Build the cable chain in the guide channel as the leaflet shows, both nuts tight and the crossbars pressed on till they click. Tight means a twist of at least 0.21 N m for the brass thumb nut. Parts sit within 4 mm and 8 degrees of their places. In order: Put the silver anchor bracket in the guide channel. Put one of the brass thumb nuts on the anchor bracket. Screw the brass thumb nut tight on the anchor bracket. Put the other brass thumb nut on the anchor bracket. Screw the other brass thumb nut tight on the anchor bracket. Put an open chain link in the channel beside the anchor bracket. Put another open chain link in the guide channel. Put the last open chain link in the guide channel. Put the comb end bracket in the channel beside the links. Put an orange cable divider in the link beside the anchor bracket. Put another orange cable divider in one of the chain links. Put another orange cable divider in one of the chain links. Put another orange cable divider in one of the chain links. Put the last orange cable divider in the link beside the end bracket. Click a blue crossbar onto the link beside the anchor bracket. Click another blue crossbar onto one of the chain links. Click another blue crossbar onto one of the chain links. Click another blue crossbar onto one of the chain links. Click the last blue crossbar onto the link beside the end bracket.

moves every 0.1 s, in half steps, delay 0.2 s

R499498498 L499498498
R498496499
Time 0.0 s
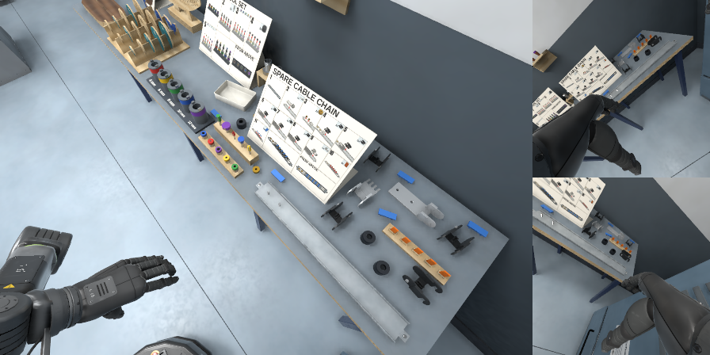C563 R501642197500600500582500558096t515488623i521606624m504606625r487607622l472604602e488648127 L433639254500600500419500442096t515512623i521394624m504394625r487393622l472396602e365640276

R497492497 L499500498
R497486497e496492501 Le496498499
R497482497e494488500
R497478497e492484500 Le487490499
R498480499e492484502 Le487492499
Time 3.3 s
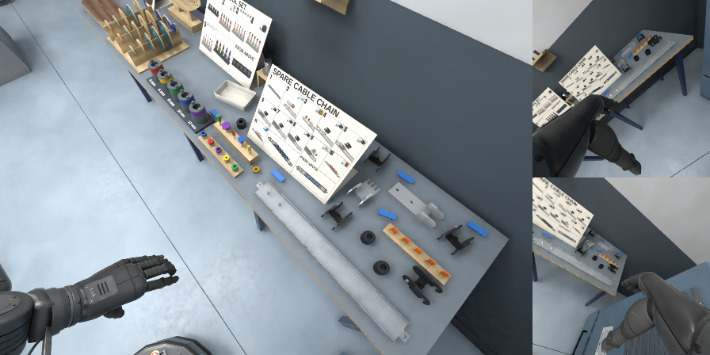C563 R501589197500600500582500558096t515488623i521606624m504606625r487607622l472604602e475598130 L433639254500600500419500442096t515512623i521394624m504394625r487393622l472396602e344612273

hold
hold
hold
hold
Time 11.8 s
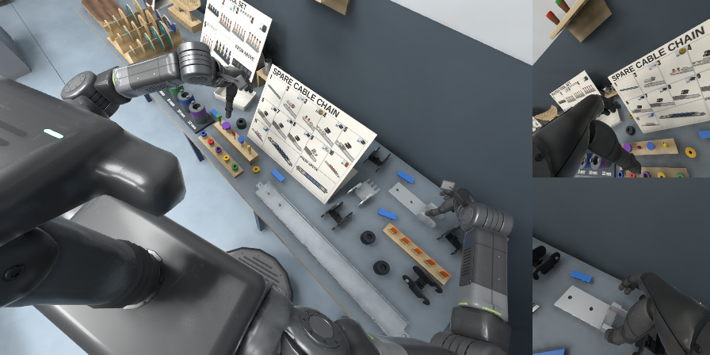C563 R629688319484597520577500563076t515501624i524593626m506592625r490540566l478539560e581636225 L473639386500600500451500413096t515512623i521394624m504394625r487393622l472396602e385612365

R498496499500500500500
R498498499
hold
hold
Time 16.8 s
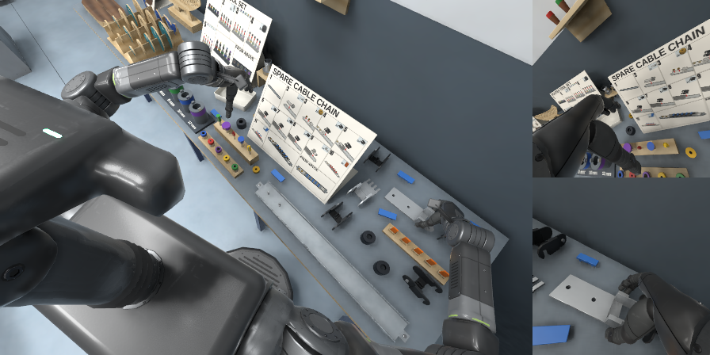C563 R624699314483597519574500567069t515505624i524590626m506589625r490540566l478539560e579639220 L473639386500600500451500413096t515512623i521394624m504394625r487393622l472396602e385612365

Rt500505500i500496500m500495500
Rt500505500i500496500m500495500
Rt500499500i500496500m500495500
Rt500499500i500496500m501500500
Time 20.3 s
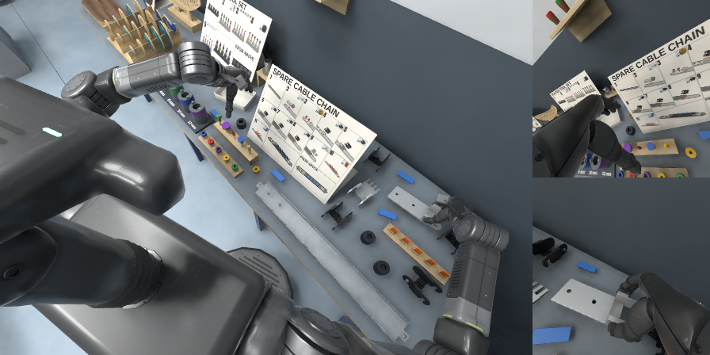C563 R623689314482596519574501567052t515512624i524579626m507580625r490543556l478542551e575644219 L474639386500600500451500413096t515512623i521394624m504394625r487393622l472396602e385612365

R408450490488496516500
R404450491486494518500
R403452495487492520500
R402454498485494521500
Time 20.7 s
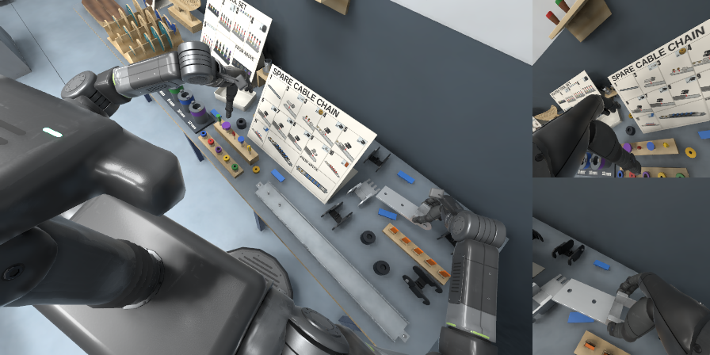C563 R607681311472595511572513569052t516512624i524579626m507580625r490543556l478542551e577640215 L473639386500600500451500413096t515512623i521394624m504394625r487393622l472396602e385612365

R400456498486494518500
R399458501488494518500
R397462503490494515500
R396464506490494515500
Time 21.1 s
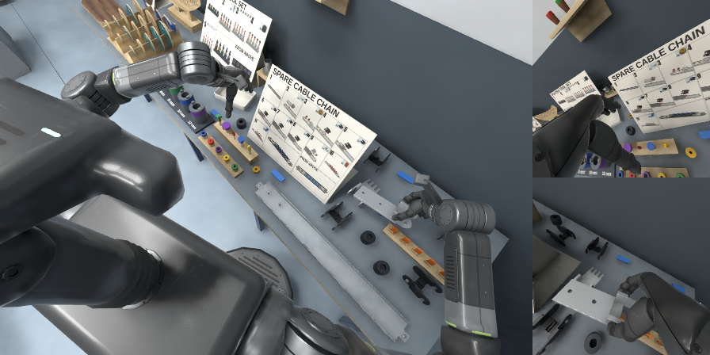C563 R587673310460592501566528570052t516512624i524580626m507580625r490543556l478542551e578639217 L473639386500600500451500413096t515512623i521394624m504394625r487393622l472396602e385612365

R394468508493496512500
R395472510496498507500
R391480509
R393486511504500501500
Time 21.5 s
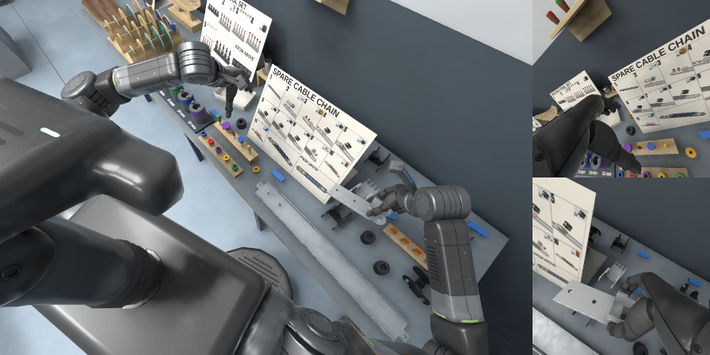C563 R568667311453588494561537570052t516512624i524580626m507580625r490543556l478542551e578640222 L473639386500600500451500413096t515512623i521394624m504394625r487393622l472396602e385612365

R393494511509504495500
R391504511514506490500e469546544
R397516510517508485500
R403526508518508483500
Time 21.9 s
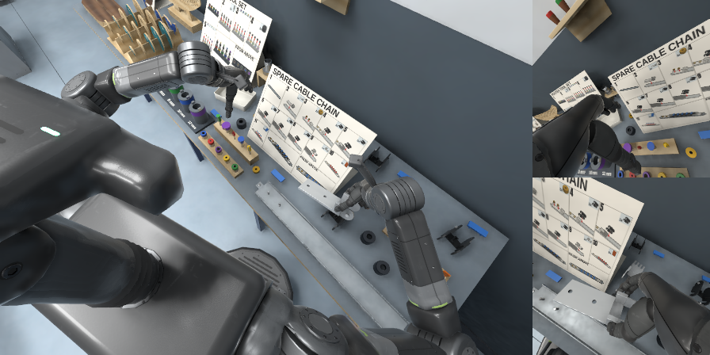C563 R543664314455589498563534570052t516512624i524580626m507580625r490543556l478542551e573649232 L473639386500600500451500413096t515512623i521394624m504394625r487393622l472396602e385612365

R415534507520508482500
R424540504520508482500
R435550499518510483500
R443560497517508485500
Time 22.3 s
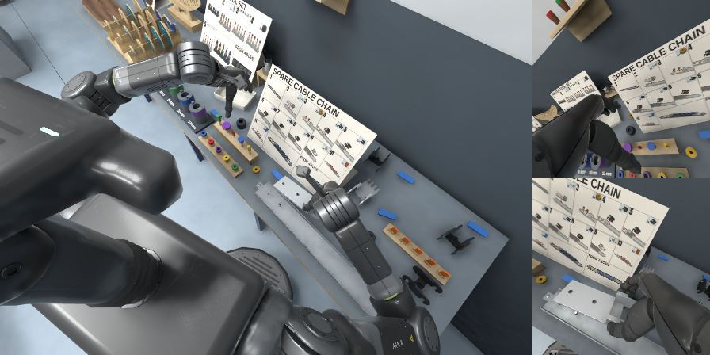C563 R524671317467594512571516569052t516512624i524580626m507579625r490543556l478542551e564660238 L473639386500600500451500413096t515512623i521394624m504394625r487393622l472396602e385612365

R460566497513506488500
R478564496509504493500e477514471
R491546496t501532493
R499526498502500499500
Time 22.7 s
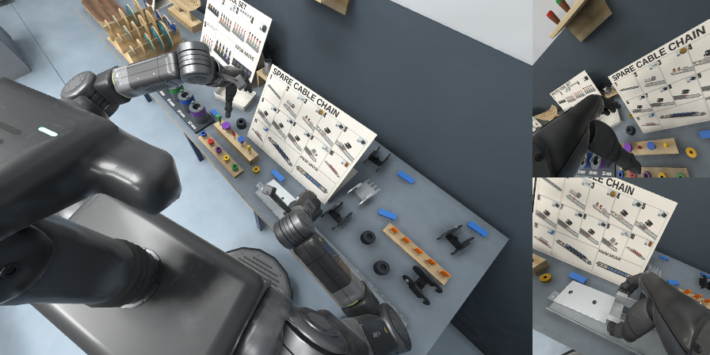C563 R514684317478595524575501566052t516512624i524580626m507579625r490543556l478542551e555667233 L473639386500600500451500413096t515512623i521394624m504394625r487393622l472396602e385612365

R502508499
hold
hold
hold
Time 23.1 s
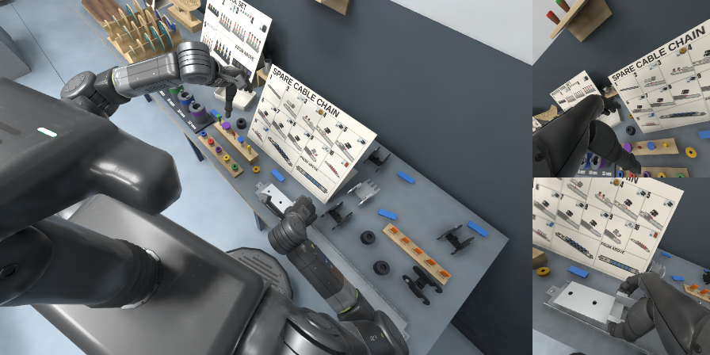C563 R513690317478594525575500566052t515512624i524579626m507580625r490543556l478542551e555667232 L473639386500600500451500413096t515512623i521394624m504394625r487393622l472396602e385612365

hold
hold
R501498498
R503500497
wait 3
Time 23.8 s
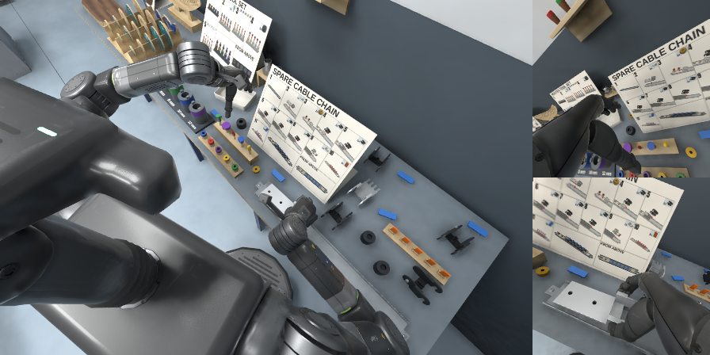C563 R514690317478594525575500566052t515513624i524579626m507580625r490543556l478542551e555667231 L473639386500600500451500413096t515512623i521394624m504394625r487393622l472396602e385612365

R501498498505500505500
R500498494511502509500
R502498493511502511500
R500496494509500510500t504532493
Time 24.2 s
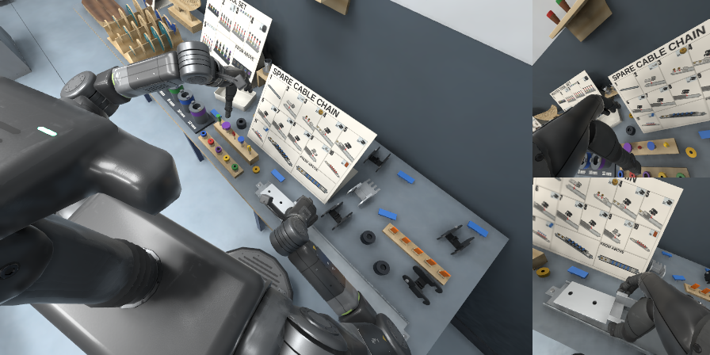C563 R514690317477593527576500566052t515513624i524579626m507580625r490543556l478542551e556666230 L473639386500600500451500413096t515512623i521394624m504394625r487393622l472396602e385612365

R501496496506500507500
hold
hold
hold
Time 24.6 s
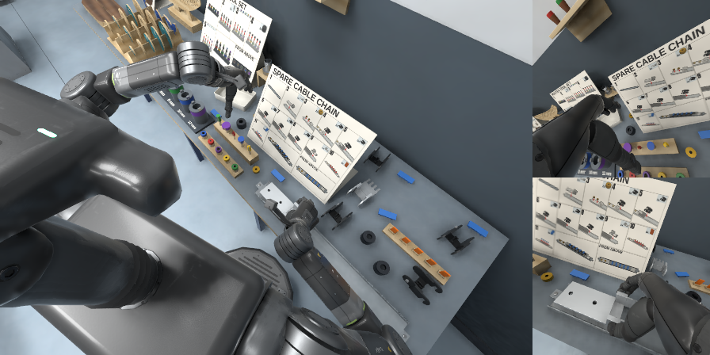C563 R514690316471590532576501565052t515512624i524579626m507580625r490543556l478542551e557665224 L473639386500600500451500413096t515512623i521394624m504394625r487393622l472396602e385612365

R500500500
R498502501502500499500
R497502503
R497502503
R497502503502500501500
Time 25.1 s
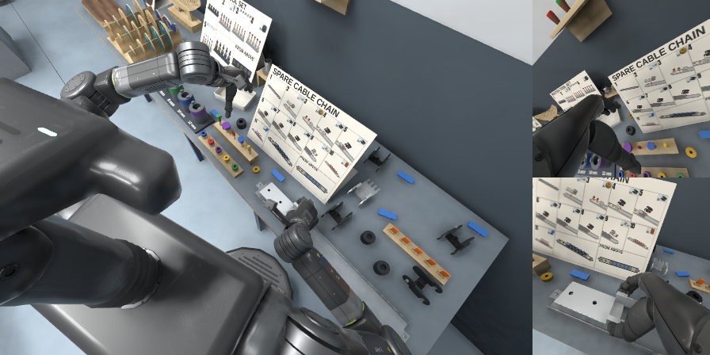C563 R513691317472590532576501565052t515512624i524579626m507580625r490543556l478542551e557665225 L473639386500600500451500413096t515512623i521394624m504394625r487393622l472396602e385612365

R497504503
hold
R498500501
hold
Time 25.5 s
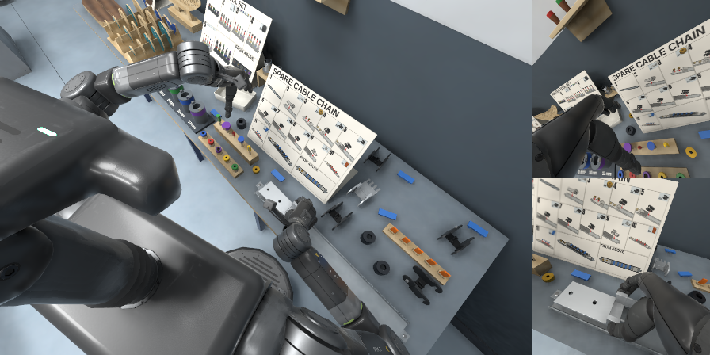C563 R513692318471590533576500565052t516512624i524579626m507580625r490543556l478542551e556666225 L473639386500600500451500413096t515512623i521394624m504394625r487393622l472396602e385612365

hold
hold
R501500498502500501500
R501502496
R501504496
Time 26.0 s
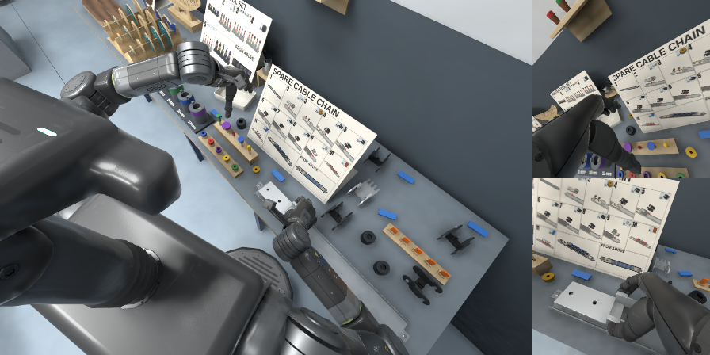C563 R513692318471590533576500565052t516512624i524579626m507580625r490543556l478542551e556666224 L473639386500600500451500413096t515512623i521394624m504394625r487393622l472396602e385612365

R501504496
R501506498
R501506498
R499506498
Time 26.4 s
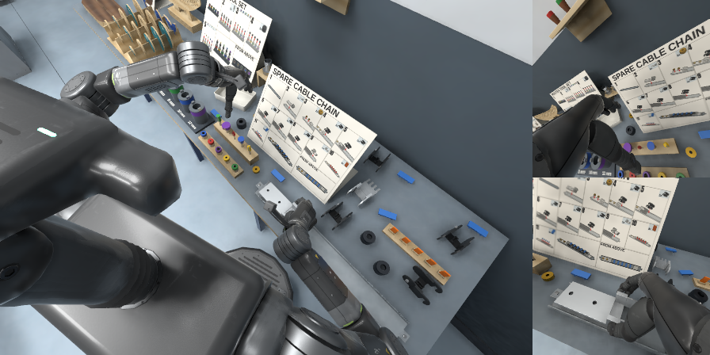C563 R513693317471589534576500565052t516512624i524579626m507580625r490543556l478542551e556666223 L473639386500600500451500413096t515512623i521394624m504394625r487393622l472396602e385612365

hold
hold
R500500500
hold
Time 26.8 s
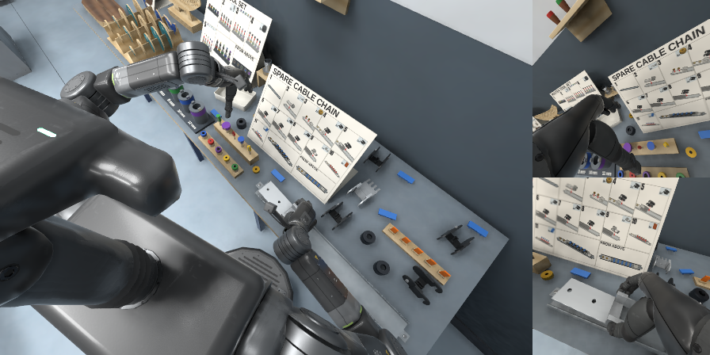C563 R513694317471589534576500565052t516512624i524579626m507579625r490543556l478542551e556666223 L473639386500600500451500413096t515512623i521394624m504394625r487393622l472396602e385612365

hold
R502500499
hold
Rt501532492
hold
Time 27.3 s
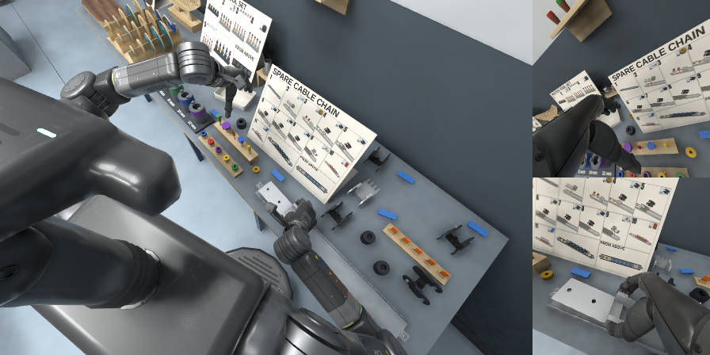C563 R513694317471589534576500565052t516512624i524579626m507579625r490543556l478542551e556666222 L473639386500600500451500413096t515512623i521394624m504394625r487393622l472396602e385612365

R499498498
hold
R497500497
R499500496
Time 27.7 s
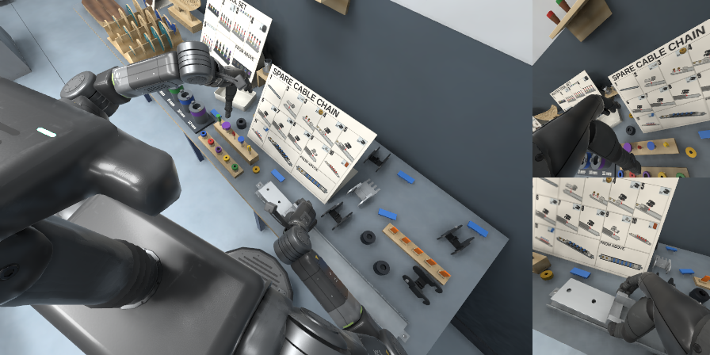C563 R513694317471589534576500565052t515513624i524580626m507580625r490543556l478542551e556666222 L473639386500600500451500413096t515512623i521394624m504394625r487393622l472396602e385612365

hold
R501498498
R504500499
hold
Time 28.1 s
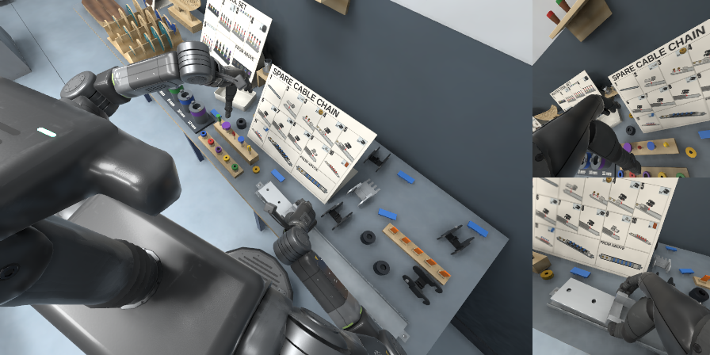C563 R513694317471589534576500565052t515513624i524580626m507580625r490543556l478542551e556666222 L473639386500600500451500413096t515512623i521394624m504394625r487393622l472396602e385612365

R502500501
hold
R501498502
R499498502
R496500501
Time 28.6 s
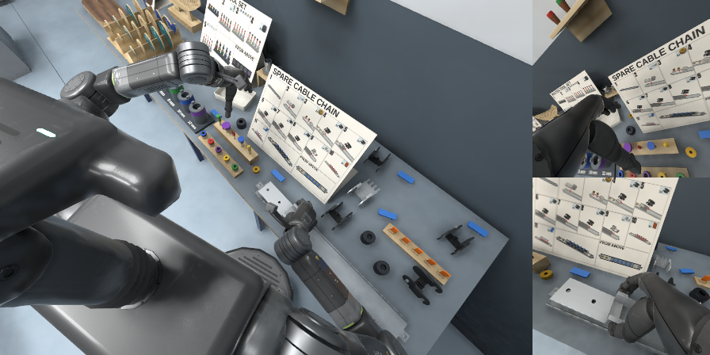C563 R513695317471589534576500565052t515513624i524579626m507580626r490543556l478542551e556665222 L473639386500600500451500413096t515512623i521394624m504394625r487393622l472396602e385612365

R495500497t504532493
R496500495e502498501
R498500494
R503500495
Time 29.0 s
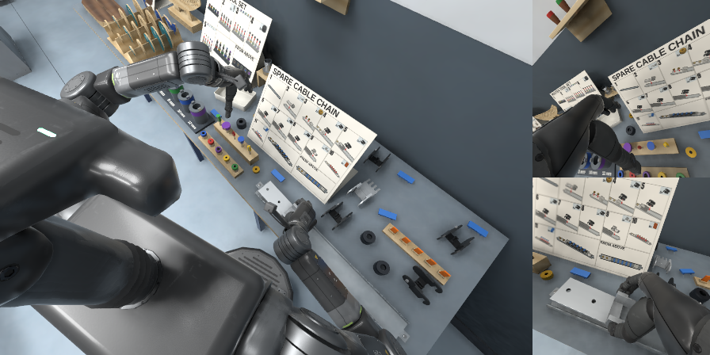C563 R513695317471589534576500565052t515513624i524580626m507580626r490543556l478542551e556666222 L473639386500600500451500413096t515512623i521394624m504394625r487393622l472396602e385612365

hold
R504498499
R505498503
R503498503
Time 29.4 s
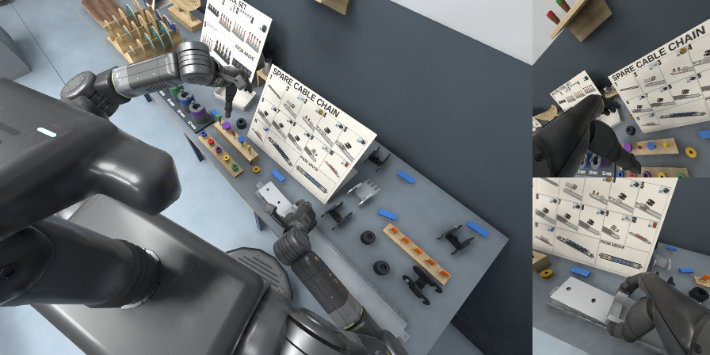C563 R513695317471589534576500565052t516513624i524580626m507580626r490543556l478542551e556665222 L473639386500600500451500413096t515512623i521394624m504394625r487393622l472396602e385612365

R499500502
hold
R498500501
hold
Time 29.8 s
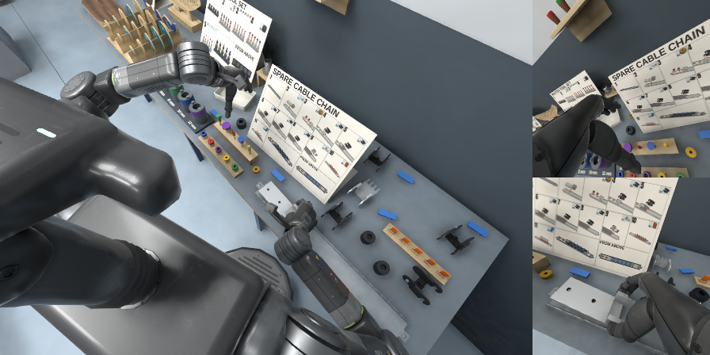C563 R513695317471589534576500565052t516513624i524580626m507580626r490543556l478542551e556665222 L473639386500600500451500413096t515512623i521394624m504394625r487393622l472396602e385612365

hold
R498494501t501532493
R498488501
R498482501
R499478498500502500500
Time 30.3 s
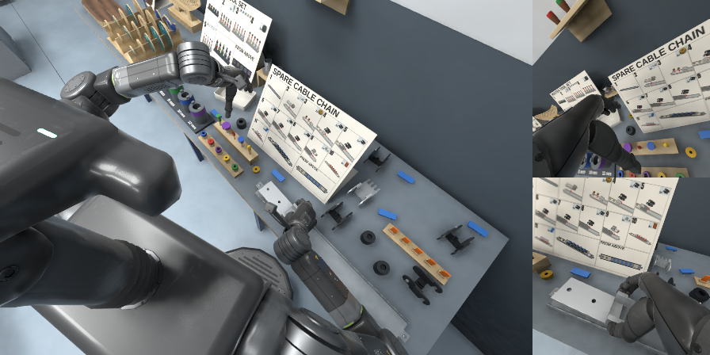C563 R513694317471589534576500565052t515513624i524580626m507580626r490543556l478542551e556665223 L473639386500600500451500413096t515512623i521394624m504394625r487393622l472396602e385612365

R499478498
R499486498
R500492500500500500500
hold
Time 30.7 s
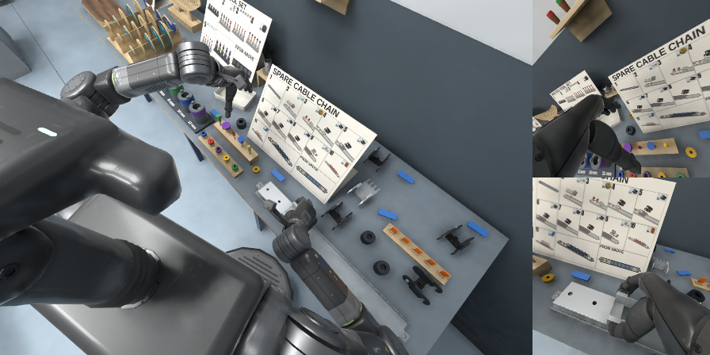C563 R513691317471590534577500564052t515513624i524579626m507580625r490543556l478542551e556666224 L473639386500600500451500413096t515512623i521394624m504394625r487393622l472396602e385612365

hold
hold
hold
R499500498
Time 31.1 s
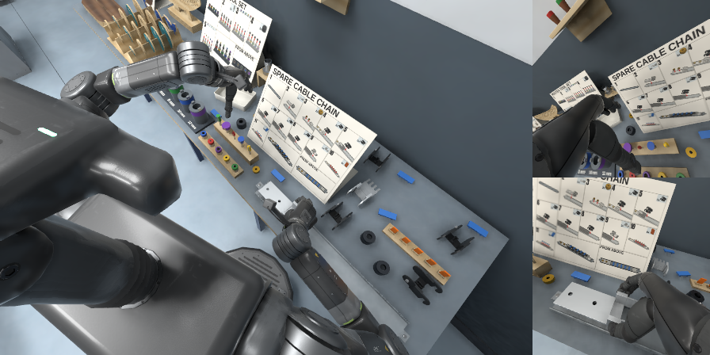C563 R513690317471590534577500564052t514513624i524579626m507580625r490543556l478542551e556666225 L473639386500600500451500413096t515512623i521394624m504394625r487393622l472396602e385612365

hold
R501502498
R501504498501502498500t504532493m499484495
hold
R499500498
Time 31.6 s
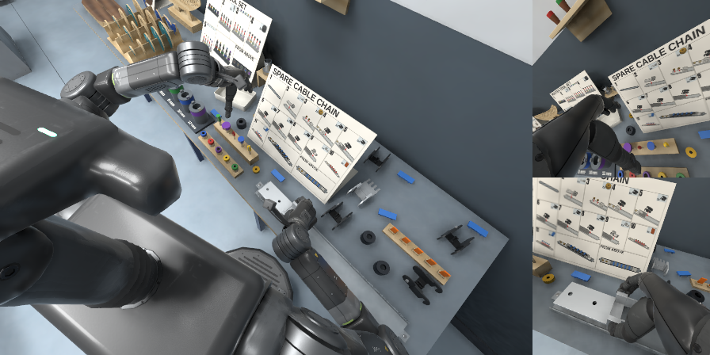C563 R513691317471590534577500564052t515513624i524579626m507580625r490543556l478542551e556666224 L473639386500600500451500413096t515512623i521394624m504394625r487393622l472396602e385612365

hold
hold
hold
R501500498501498502500
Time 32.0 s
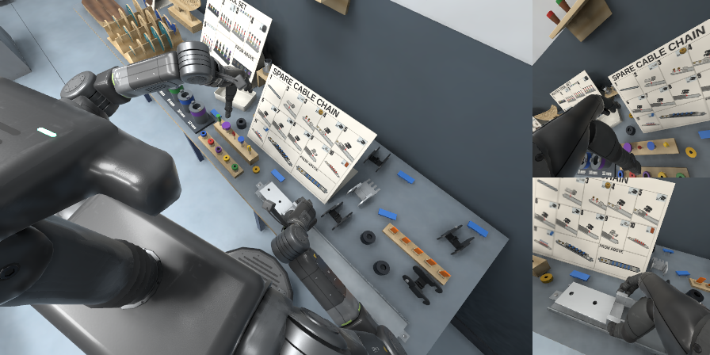C563 R513691317473590534577499564052t516512624i524579626m506579625r490543556l478542551e555666224 L473639386500600500451500413096t515512623i521394624m504394625r487393622l472396602e385612365

R501502496502496501500
R501506496
R501506498502498501500
R502506499
R502506499
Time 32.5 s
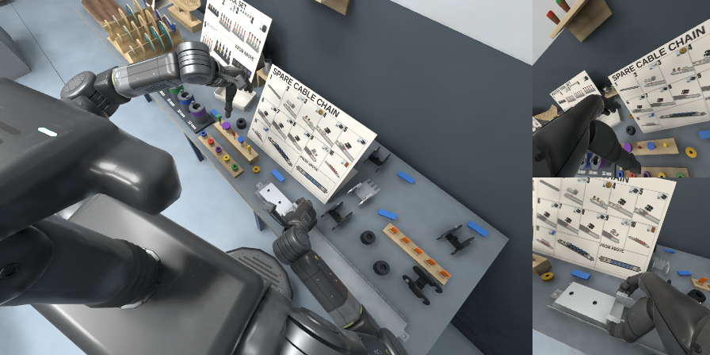C563 R513693317471589535576499565052t516512624i524579626m506579625r490543556l478542551e556665222 L473639386500600500451500413096t515512623i521394624m504394625r487393622l472396602e385612365

R499504498
hold
Rt502532493m500485496
hold
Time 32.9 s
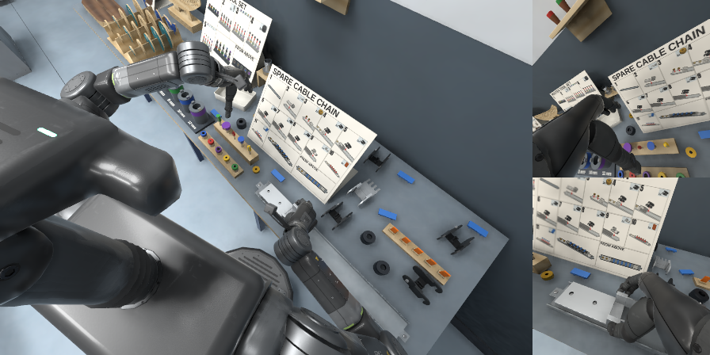C563 R513694317471589535576499565052t516512624i524579626m506579625r490543556l478542551e556665222 L473639386500600500451500413096t515512623i521394624m504394625r487393622l472396602e385612365

hold
R500502500
R500506500
R501508498
R501508498e504496499
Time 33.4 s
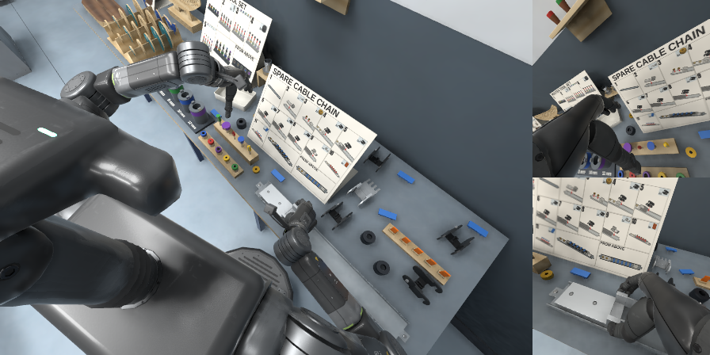C563 R513695317471589535576499565052t515512624i524579626m507579625r490543556l478542551e556665222 L473639386500600500451500413096t515512623i521394624m504394625r487393622l472396602e385612365

R499510498e504498499
R500510500
R499510498
R499508498
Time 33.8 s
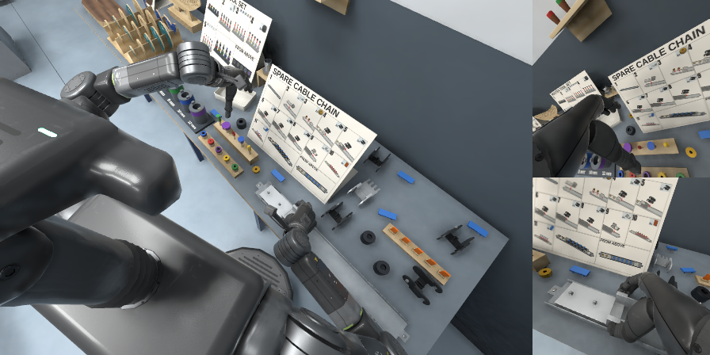C563 R513698317471589535576499565052t515512624i524579626m507579625r490543556l478542551e556665221 L473639386500600500451500413096t515512623i521394624m504394625r487393622l472396602e385612365

R499510498
R499498498
hold
hold
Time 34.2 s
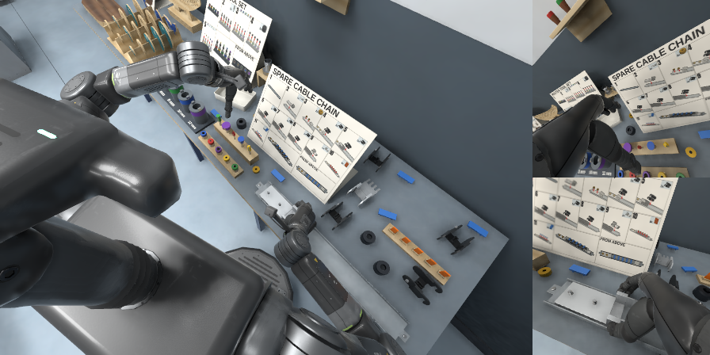C563 R513698317471589535576499565052t516512624i524580626m507579625r490543556l478542551e556665221 L473639386500600500451500413096t515512623i521394624m504394625r487393622l472396602e385612365

hold
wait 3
Lm500503500
Li498500500m500520498r500513502l500503502
Li496500500m500547483r501546492l502524507
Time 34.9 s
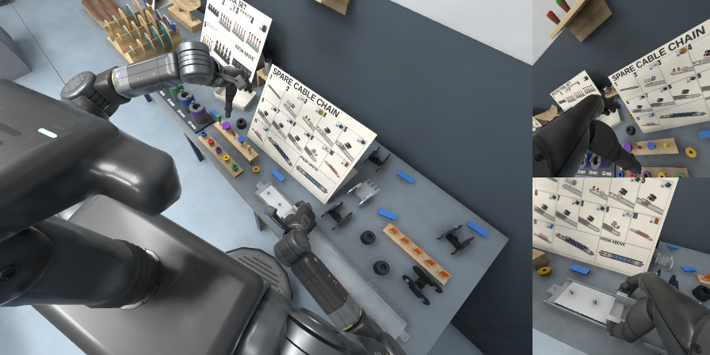C563 R513698317471589535576499565052t516512624i524579626m507579625r490543556l478542551e556665221 L473639386500600500451500413096t515512623i521394624m504394625r487393622l472396602e385612365

Li495500500m502555459r502560468l506556494
Lm503537455r502547450l507560465
Li498500500m502513469r502519457l504535454
Ll501507468
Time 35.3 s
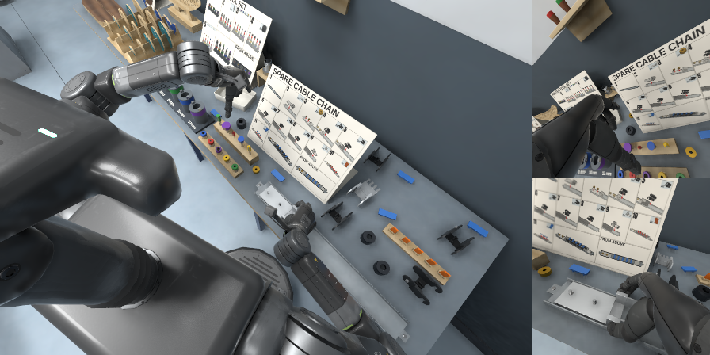C563 R513698317471589535576499565052t516512624i524579626m507579625r490543556l478542551e556665221 L473639386500600500451500413072t515512623i516396624m506454587r489457590l478454594e385612365

Ll500499487
Rt500529495i499486498m499487498 Lt500499500i500501500r500500497l501499495
Rt500513498i499494499m500494499 L501502496501506502500t500494502i500507502
Rt500499500i500501500m501500500 L499508490501512504500t500489501i500512501
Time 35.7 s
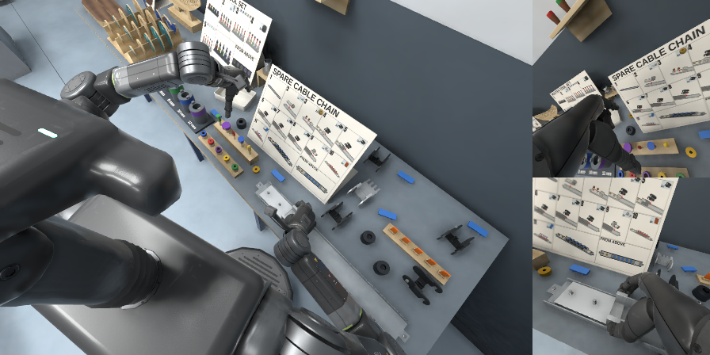C563 R513698317471589535576499565052t516512624i524580626m506580625r490543556l478542551e556665221 L473639386500600500451500413071t515512623i515395624m506456575r490460568l479461561e385612365

Rm500501500 L494528477500524508500t500485501i500515501
Rt500499500i500502500m500501500 L487550460501536512500i500511500
Rt500499500i500502500m500502500 L484572450504544515500t500490500i500511500
Rt500497500i500504500m500504500 L484582448506544515500t500489500i500512500
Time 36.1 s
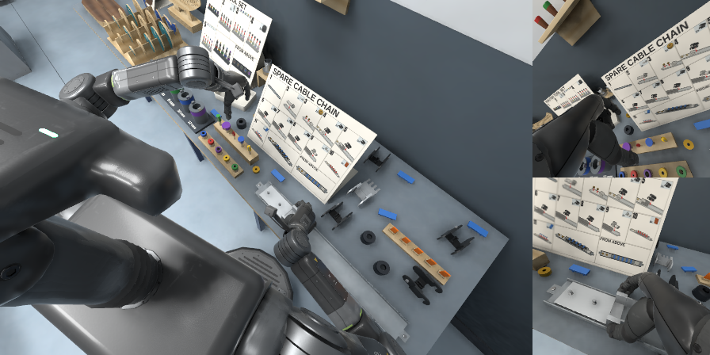C563 R513698317471589535576499565056t516510624i524581626m507581625r490543556l478542551e556665221 L472645382494600501438497422048t515497625i515411626m506456575r490460567l479461560e382614364

Rt500492500i500508500m500509500r500498504l501498503 L489586451507542511500t500489500i500511500
Rt500491500i500509500m500510500l500499503 L498590455508540508500t500490500i500505500
R500492500m500506500r500498506l500498505 L510592460509536504500t500500499i500502500
R502480499t499498500l500499503 L521590463511534501500t500492499i500511498m500500498r500500498l500500498e502534491
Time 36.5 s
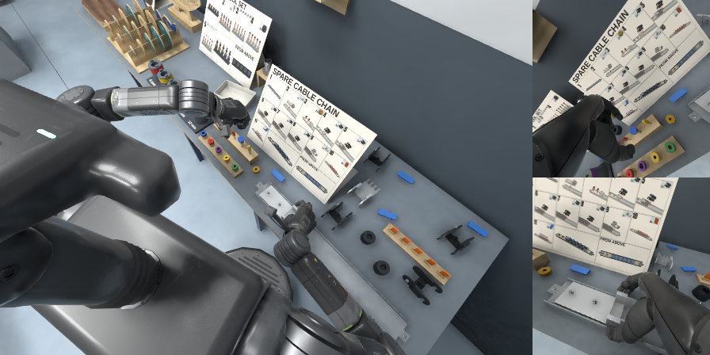C563 R513698317471589535576499565072t516503624i524590626m507590625r490541559l478541553e556665221 L469663372487599509417494445029t515484625i515424626m506456575r490460567l479461560e377620360

R503458503499494496500r500500504 L532588466510534499500t500499500i500501500m500500499r500500499l500500499
R504436507496484493500r500500502l501500502 L542586470510534497500t500494499i500505499
R512422520494470487500r500500502 L546580477510530497500t500501500i500495500m500500501r500500501l500500501
R520420534493458481500r500500502e553454566 L545568481510526497500i500497500
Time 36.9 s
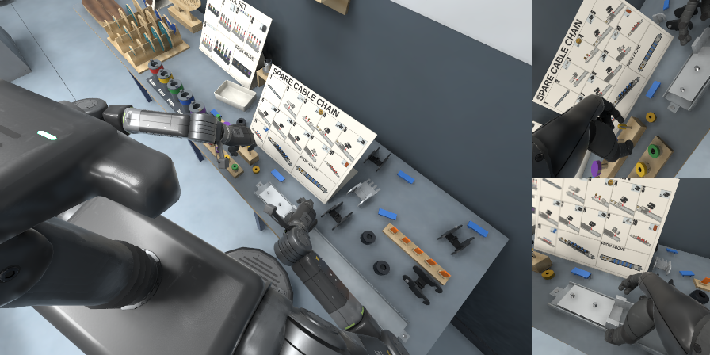C563 R513692317471590534574498568076t515501624i524592626m507592625r490541563l478540556e557665222 L474680366489598518407497464023t515481624i515428625m506456573r490460565l479461559e378626359

R527422545492452477500l500500502e561442572 L534548489508520498500
R530430548493450475500e555438566 L517526495503512497500
R527434546497450474500e548438553 L504510499
R525438545499450475500 L499502498
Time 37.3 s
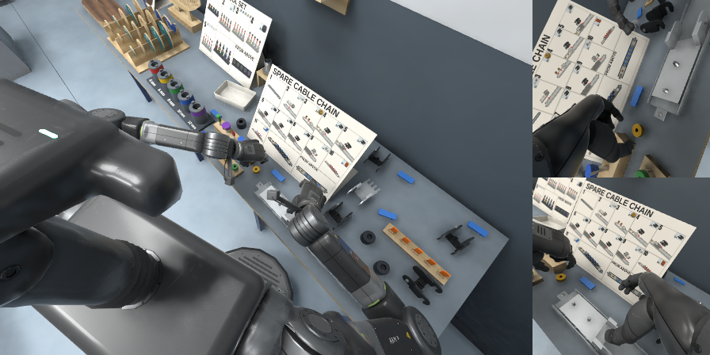C563 R518675325478596519546493589076t515501624i524592626m507592625r490541566l479539559e569654238 L483693363495597525402500481025t515481624i515426625m506456574r490460566l478461560e384634358

R522438542502450477500 L499498498500500500500
R519440538504452478500 L499498498
R513444534508454477500
R507452525509458479500
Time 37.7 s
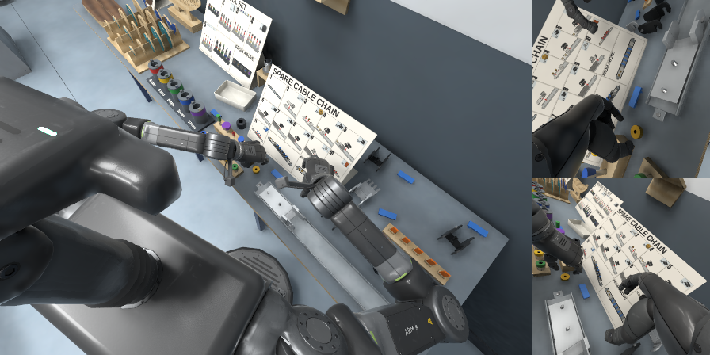C563 R524662334489598514510487599076t515501624i524592626m507592625r490541566l478539560e577642247 L483693363495597525402500481025t515481624i515426625m506456574r490460566l478461560e384634358

R502466514506468486500
R499480504504478491500
R498492501503488495500
hold
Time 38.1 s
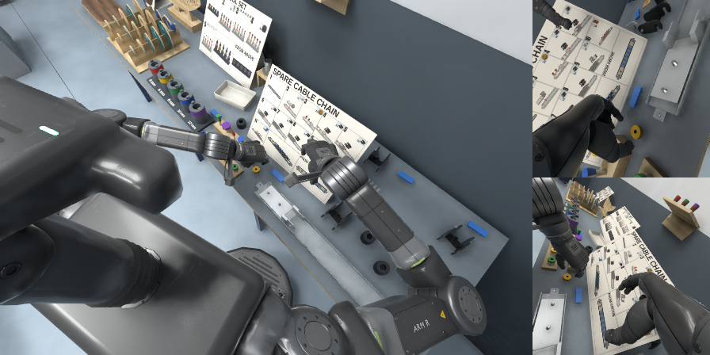C563 R525655338497599516484483597076t515501624i524592626m507592625r490541566l478539560e580636250 L483693363495597525402500481025t515481624i515426625m506456574r490460566l478461560e384634358

hold
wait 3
R497498497 L499496498
hold
hold
